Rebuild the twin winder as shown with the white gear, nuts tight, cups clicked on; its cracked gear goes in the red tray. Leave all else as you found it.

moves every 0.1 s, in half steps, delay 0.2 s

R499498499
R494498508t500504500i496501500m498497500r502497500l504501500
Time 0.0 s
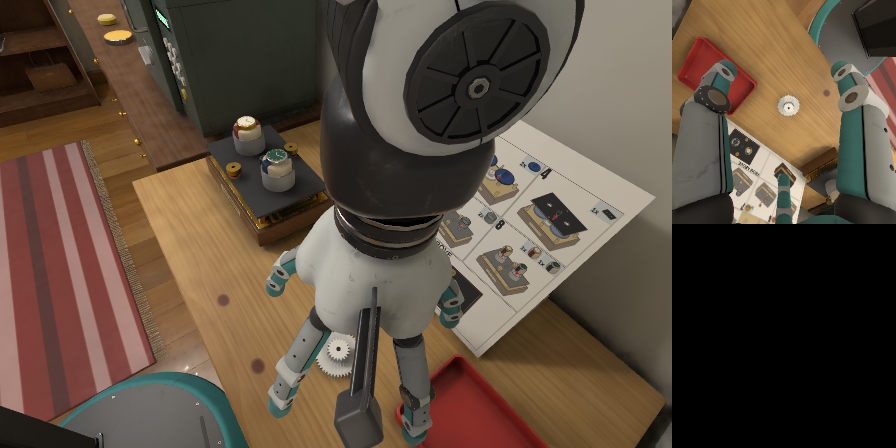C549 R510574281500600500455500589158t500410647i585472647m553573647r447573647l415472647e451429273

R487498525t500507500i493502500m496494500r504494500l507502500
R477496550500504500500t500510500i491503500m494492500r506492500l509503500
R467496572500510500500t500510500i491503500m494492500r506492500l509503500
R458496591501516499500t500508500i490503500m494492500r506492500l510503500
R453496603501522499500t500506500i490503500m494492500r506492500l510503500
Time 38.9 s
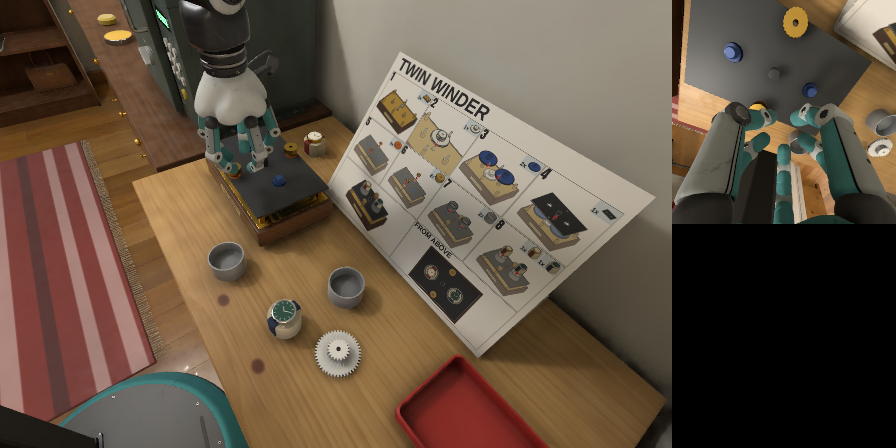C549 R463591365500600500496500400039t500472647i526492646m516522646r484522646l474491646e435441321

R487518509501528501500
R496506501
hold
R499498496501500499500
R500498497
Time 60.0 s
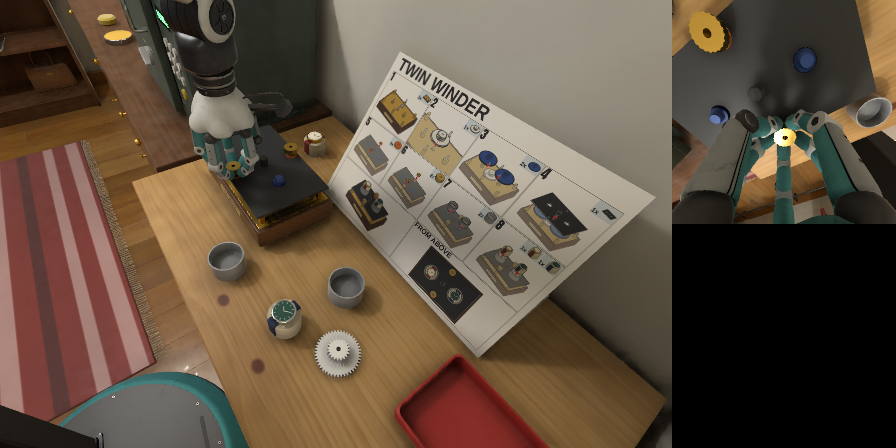C549 R459602370500600500429500429021t500482646i517494647m512515646r488515647l483494647e435449328

Rm500501499l499500499
R499498499500500500500t500498499i501500499m501502499r499502499l498500499
Rt500497499i503499499m502503499r498503499l497499500
Rm501502500
R500498497500502500500t500499500m500501500
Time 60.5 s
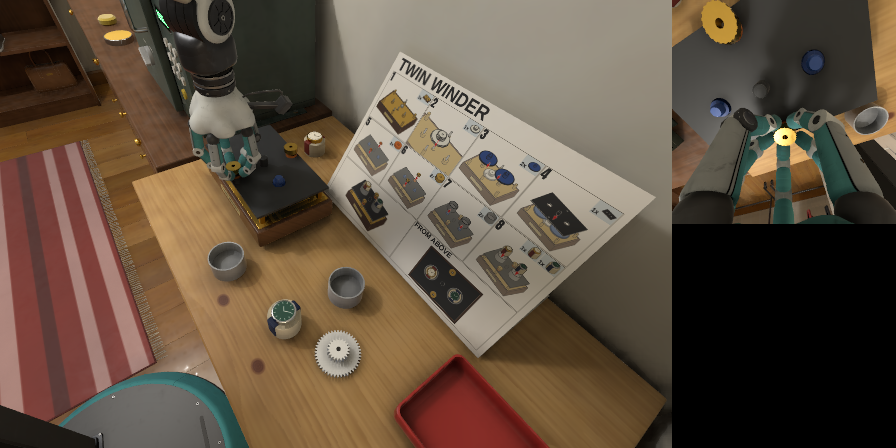C549 R459602370500600500430500428025t500480646i519493647m513517645r487516646l481494646e435449328

R500498497500532500500t500499501i502500500m500500501r500501501l498499500
R500498497500572500500t500499501
R499498496500598500500t500499501
R497498497500604500500
R499498499500606500500t500499500
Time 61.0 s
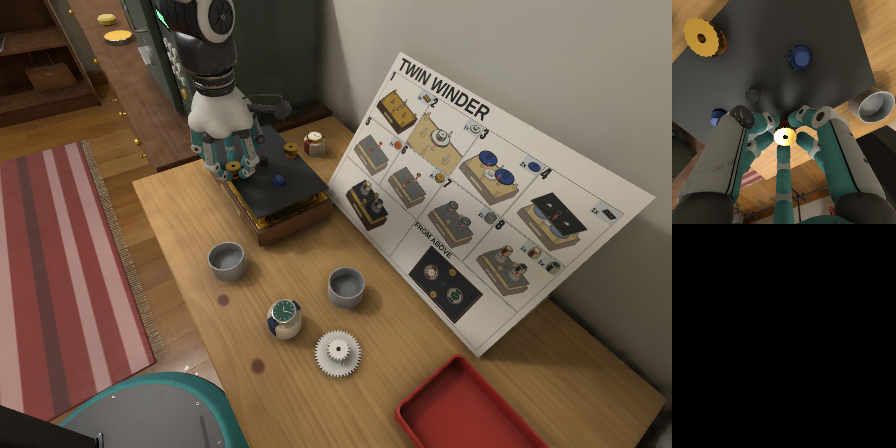C549 R459602370500600500406500466030t500477646i523492646m514519646r486519647l478493646e435449328

R499498499500606500500
R500498497500604500500
R500498497500604500500
R500496497501606499500
R499498496500606500500
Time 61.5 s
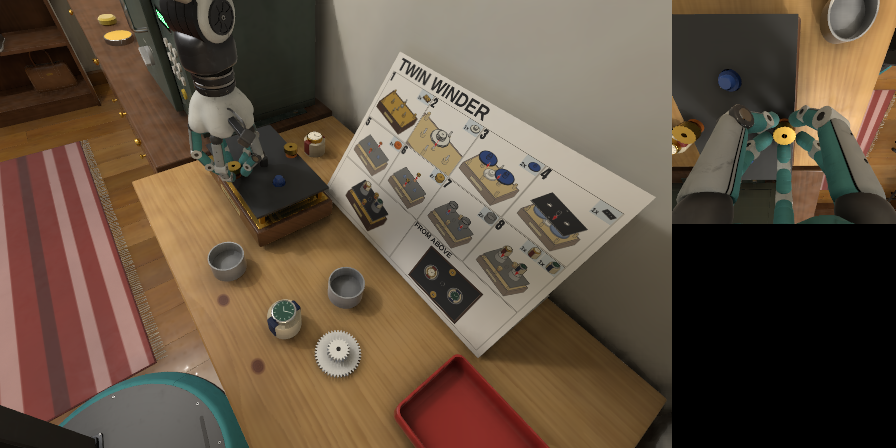C549 R459602370500600500419500559031t500476646i523492647m514519646r486519647l478493646e435449328

R497498497500604500500
R499498499500604500500
R499498499500606500500
R500498497500606500500
R500498497500606500500
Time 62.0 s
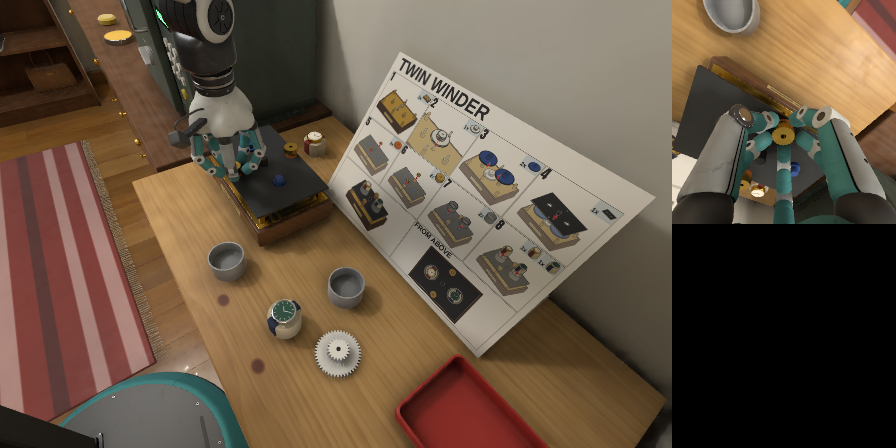C549 R459602370500600500494500600031t500476646i523492647m514519646r486519647l478493646e435449328

R500498497500606500500
R499498499500604500500
R499498499501604499500
R499498496501606499500
R499498496500606500500
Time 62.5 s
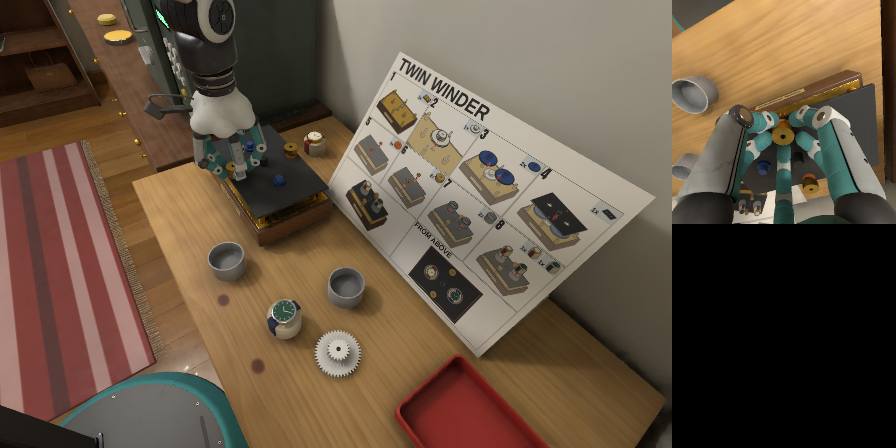C549 R459602370500600500585500553031t500476646i523492647m514519646r486519647l478493646e435449328

R500496497501604501500
R499498499500604500500
R499498499500606500500
R499498499500606500500
R500498497500606500500
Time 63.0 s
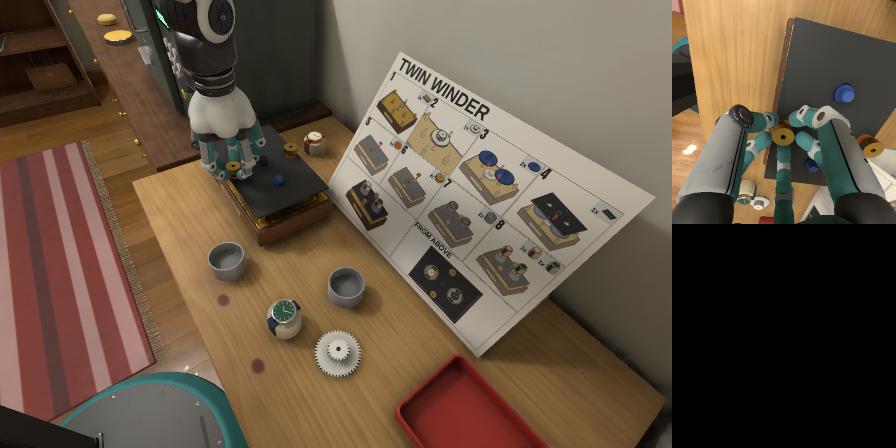C549 R459602370500600500591500459031t500476646i523492647m514519646r486519647l478493646e435449328

R500498497500604500500
R499498496501604499500
R499498496501606499500t500502500i497501500m499498500r502497500l502501500
R499498499500606500500t500504500i496502500m497497500r503496500l504501500
R499496499500590500500t500504500i495502500r504496500
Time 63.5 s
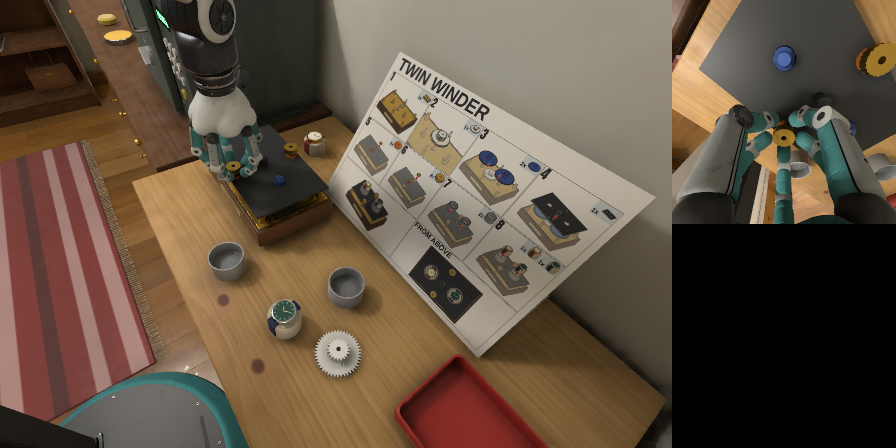C549 R459602369500600500516500401030t500477646i522493647m514518646r486518647l478493646e435449328

R499498499500554500500t500504500i495502500m497497500r504495500l504502500
R499498499500506500500t500504500i495502500m500501500r500499499l504502500
R499498499500448500500t500504500i500500499m500501500l504502500
R499498499500410500500t500501500i497501499m499498499r502496498l501501499
R499498496500396500500t500503498i490501495m495492496r508491495l507503496
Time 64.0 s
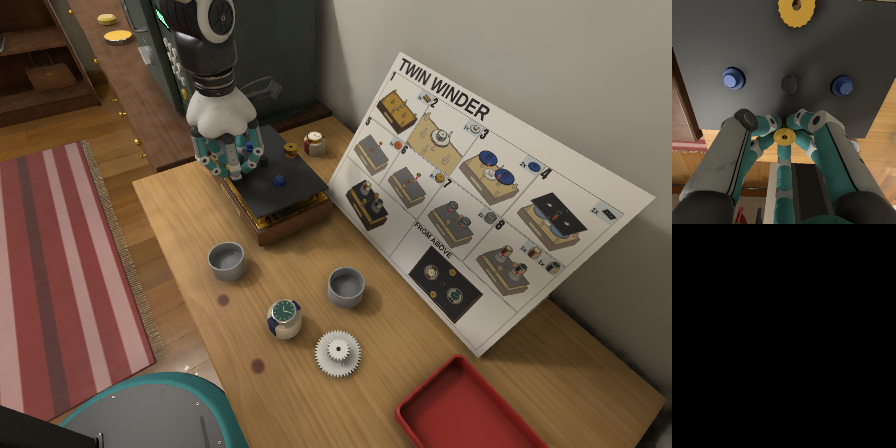C549 R459602370500600500490500401023t500483647i519495648m512517647r488516647l482494647e435449328

R499498496500394500500t500507495i485504492m492488493r513487492l512505492
R500498497501394499500t500510494i483505491m490487492r514486490l515505491
R501496499500394500500i484506491r514487491l514505492
R501496499500394500500
R501496499501396501500i485507491m491489493r514488491l514504492
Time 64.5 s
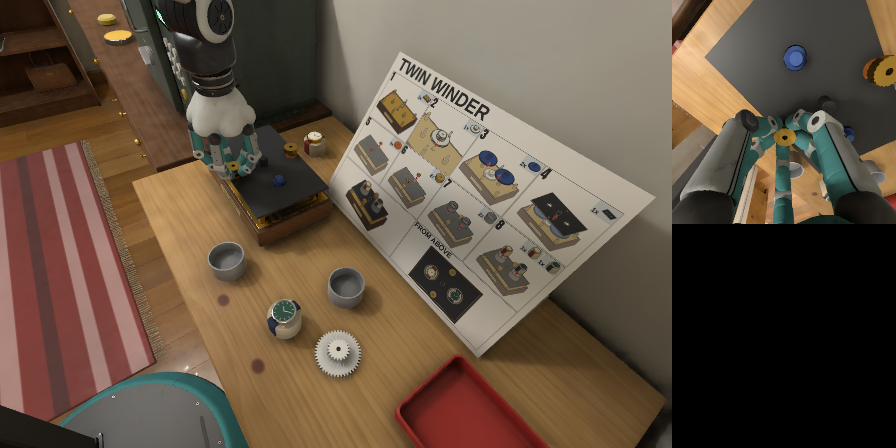C549 R459602369500600500570500428019t500483646i516493647m511515646r488513647l484495646e435449328

R501496499501396501500
R500496500500394500500r515489490
R500496500501394499500
R500496500503396500500
R501496501501396501500
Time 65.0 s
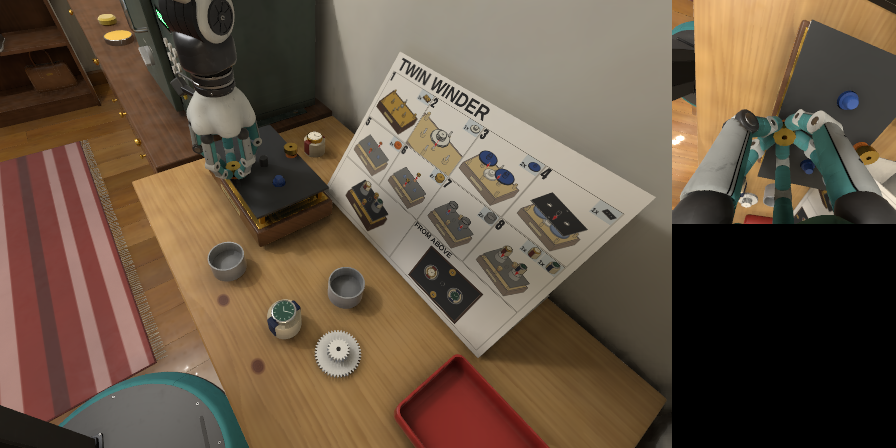C549 R459602369500600499598500518019t500483646i516494646m511515646r488513647l484494646e435449328

R501496501500394500500
R501496501500394500500
R499496501500394500500
R499496501501394499500
R499496501501394499500r516490491
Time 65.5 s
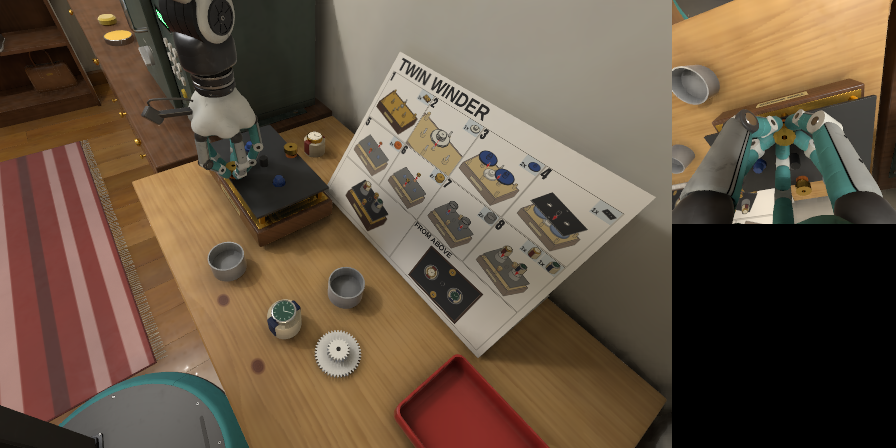C549 R459602369500600499531501595019t500483646i516493647m511515646r488513647l484494646e435449328

R499496501500396500500
R499496501500396500500
R499496501500394500500
R497496500500394500500
R497496500500394500500m490490492r516490490l513503493
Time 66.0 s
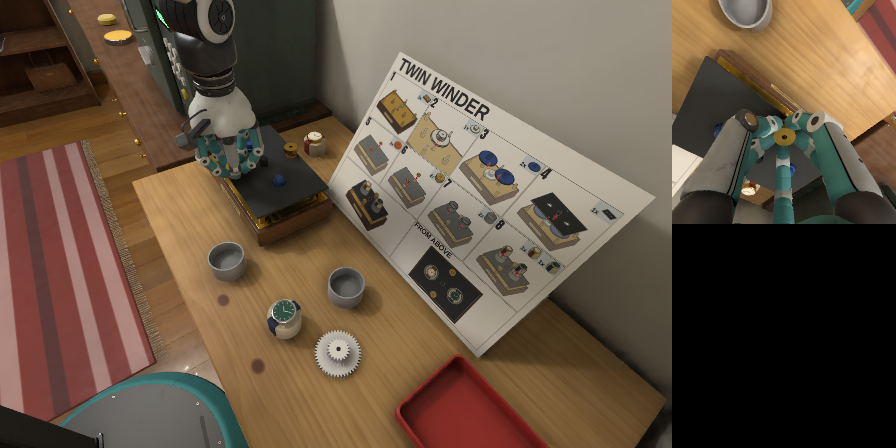C549 R459602369500600500446500584019t500483646i516493647m511514646r489513647l484494646e435449328

R497496500500396500500
R497496500500396500500
R499496499500394500500
R499496499501394501500
R497496497501394501500
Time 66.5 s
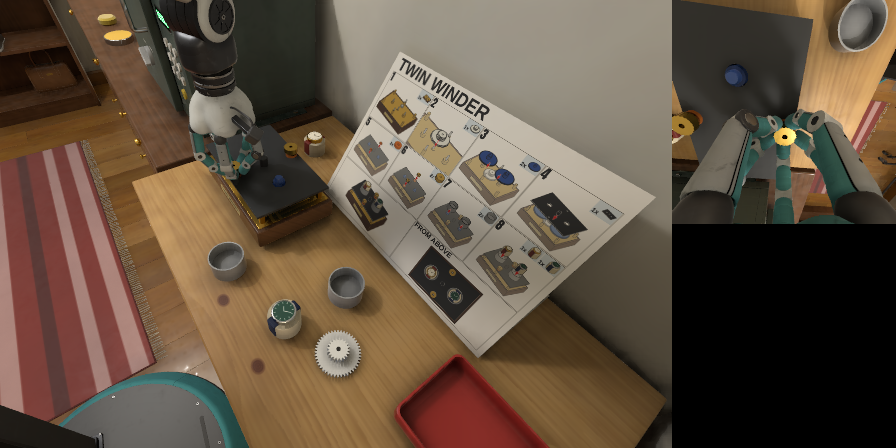C549 R459602370500600500400500503019t500483646i517493647m511515646r489514647l484494646e435449328

R497496497501400499500t500508496i488507493m491491494r511490493l510502495
R499496499501430499500t500503499i495503498m496497498r505497498l504501498
R499496499500468500500t500499500i500499500m501500500r500501500l499500500
R499496499500490500500i500499500
Rt500499499i500499499m500500499r500501499
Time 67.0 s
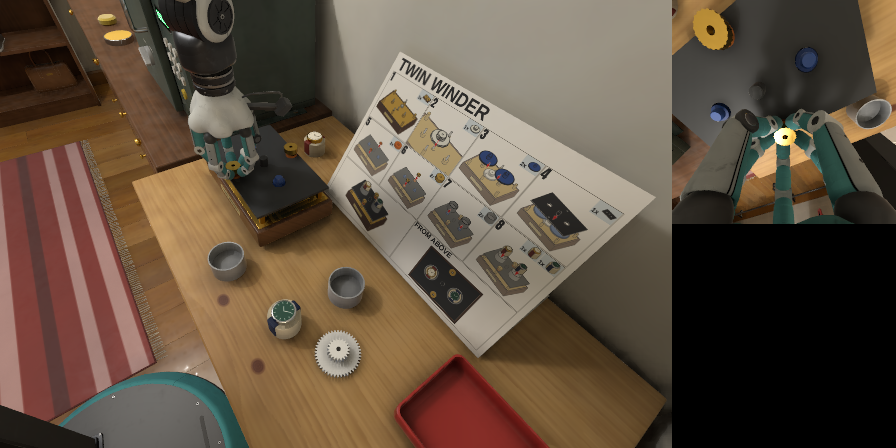C549 R459602370500600500429500429022t500482646i518493647m512516647r488514648l483494646e435449328

Ri500500499m500500499l499500499
Rt500497500i502500500m501502500r499502500l497499500
Rt500497500i503499500m502503500r498503500
R499498496500506500500r499502500
R499498496500540500500i502500500m500501500r499503500l498499501
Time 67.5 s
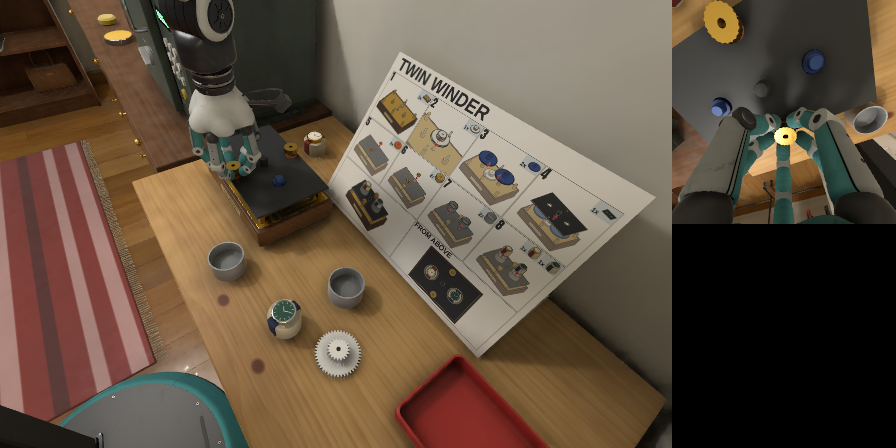C549 R459602370500600500430500428027t500479646i520492647m514518647r487516647l481493646e435449328

R500498497500578500500t500499500
R500498497500600500500l498500500
R500498497500604500500t500499501
R499498499500604500500l499500500
R499498499500604500500i500501499
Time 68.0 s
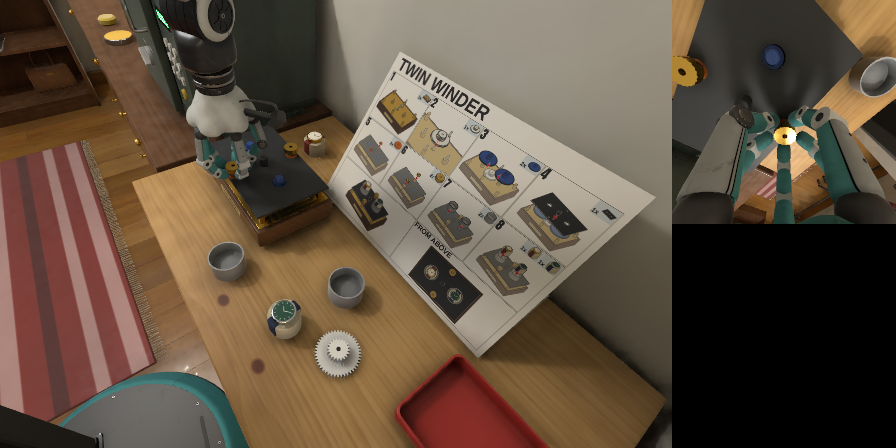C549 R459602370500600500400500498031t500477646i522492647m514519646r486519647l478493646e435449328

R497498497500604500500
R499498496500604500500r500500499
R500496497500604500500
R500496497500604500500
R499498499500606500500
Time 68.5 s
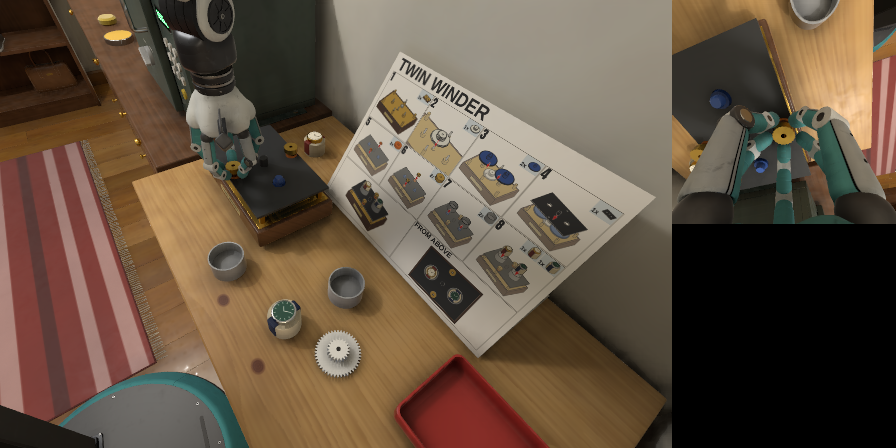C549 R459601370500600500442500581031t500477647i522493646m514519646r486519646l478493646e435449328

R499498499500606500500
R500498497500604500500
R500498497500604500500
R500498497500604500500
R499498499500604500500
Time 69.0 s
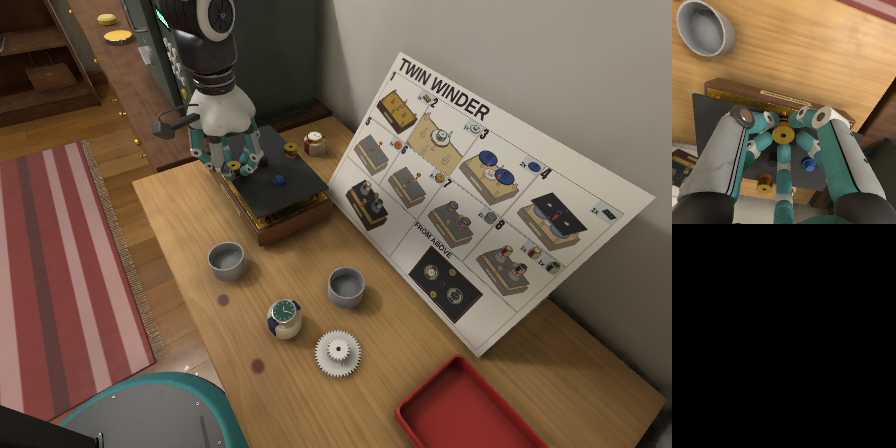C549 R459601370500600500535500594031t500477647i522493646m514519646r486519646l478493646e435449328

R497498497500604500500
R497498497500604500500
R500496497501604499500t500502500i499500500m499499500r501499500l501500500
R500496497501604499500t500505500i496501500m497496500r503497500l504501500
R500498497500600500500t500505500
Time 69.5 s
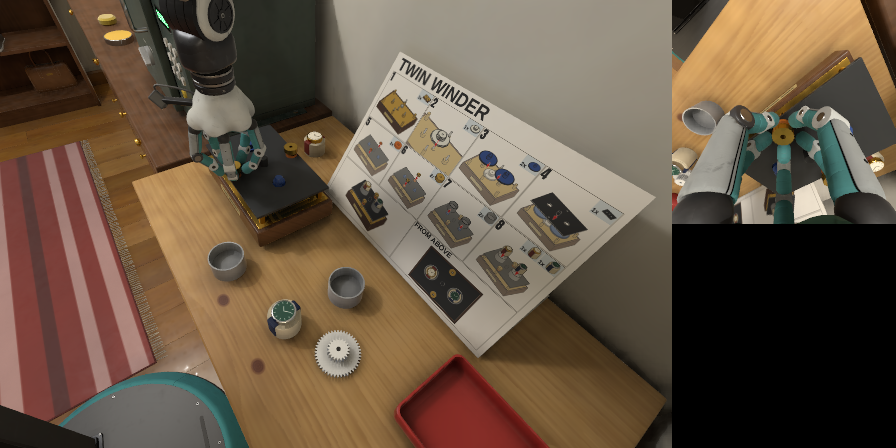C549 R459601370500600500597500525029t500478647i521493646m514518647r486519646l478493647e435449328

R499498499500570500500t500505500i496501500m497496500r503496500l505502500
Rt500501500i496501500m497496500r502496500l502501500
R499498499500470500500i496502500m497496500r499500500l500500499
R500498497500422500500t500504498i497501499m498497498r502497498l505501498
R500498497500400500500t500509496i492502495m495493495r507493495l511503495
